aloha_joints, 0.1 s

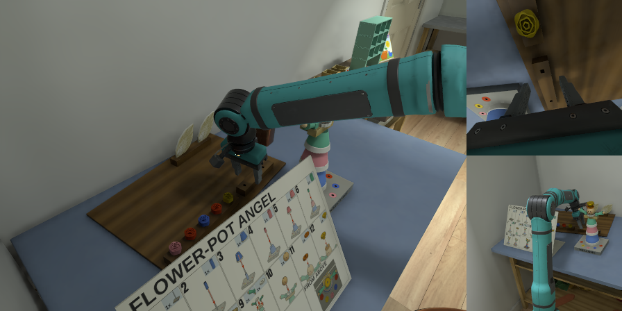R joints -16 13 100 -16 69 100, 749 133 61, 5 -26 -97, 98 20 0, 56. Base. Camera 309 607 586, 59 -56 -58, -68 -73 1
[-0.274, 0.225, 1.741, -0.284, 1.208, 1.747, 0.51, 0.000, 0.000, 0.000]

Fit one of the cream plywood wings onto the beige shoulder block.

[-0.275, 0.228, 1.747, -0.285, 1.199, 1.750, 0.51, 0.000, 0.000, 0.000]
